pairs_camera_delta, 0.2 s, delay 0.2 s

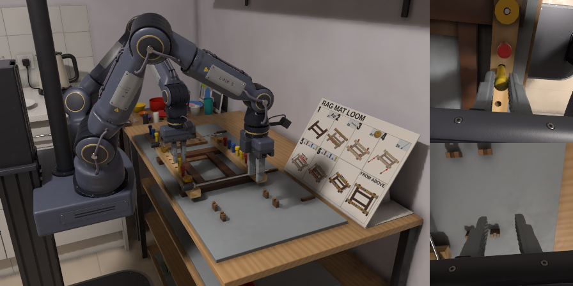R 116 88 1078, 2 93 38, 41 34 -85, 35. L -121 53 1297, 1 93 38, -92 16 -37, 17. Base. Camera 645, -1 -93 -38

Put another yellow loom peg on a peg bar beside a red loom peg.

R: position x=+0 y=+0 z=+0 | L: position x=+0 y=+16 z=+8 rotation rx=+0.1 ry=-0.1 rz=+0.1 grip=-4
